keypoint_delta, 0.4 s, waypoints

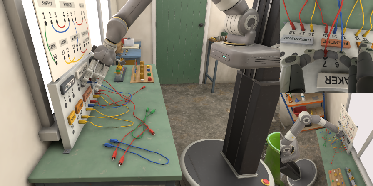R -238 302 854, -51 86 -3, 5 0 -100, 6, tips 0 -18 158, 30 103 174, 0 11 161, -30 94 176. Camera 479, -2 41 91, 100 4 0

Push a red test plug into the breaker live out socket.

R492499499500500495499500507t500510493i500504497m500482489r500501500
